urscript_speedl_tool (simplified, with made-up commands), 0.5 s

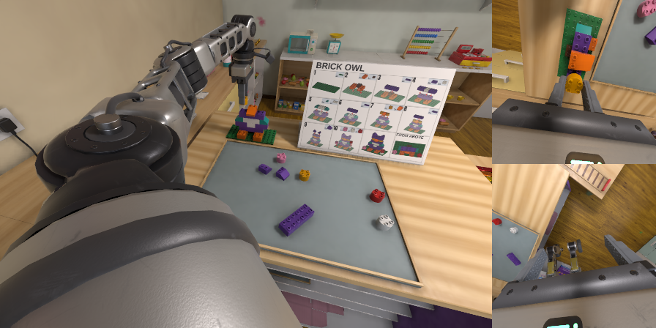R 505 115 -47, 0 100 0, 50 0 -87, 110. L -9 302 671, 0 100 0, -25 0 -97, 30. Base. Head 60 43. Camera 454, 0 68 73, 100 0 0

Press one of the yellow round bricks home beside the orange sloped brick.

right: speedl(in_tool([0.000, 0.000, 0.000, 0.00, 0.00, 0.00]), a=5)
right: rq_move(0)
left: speedl(in_tool([0.005, -0.003, 0.046, 0.00, 0.00, -0.02]), a=5)
left: rq_move(255)
set_base([0.000, 0.000, 0.000])
set_head([0.00, 0.00])
